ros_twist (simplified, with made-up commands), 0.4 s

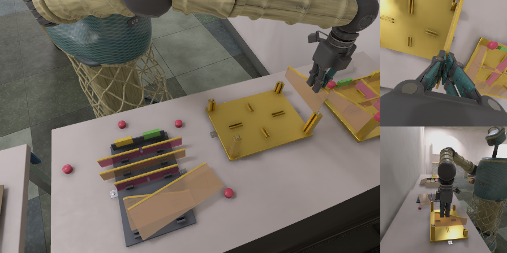R 869 174 194, 1 1 -100, 49 87 2, 4. Base. Camera 953 -491 736, -40 42 -82, 74 68 -1

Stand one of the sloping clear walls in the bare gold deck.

twist: {linear: {x: 0.004, y: -0.003, z: -0.102}, angular: {x: 0.00, y: 0.00, z: 0.00}}
gripper: {position: 0.000}
cmd_vel: {linear: {x: 0.000, y: 0.000}, angular: {z: 0.000}}
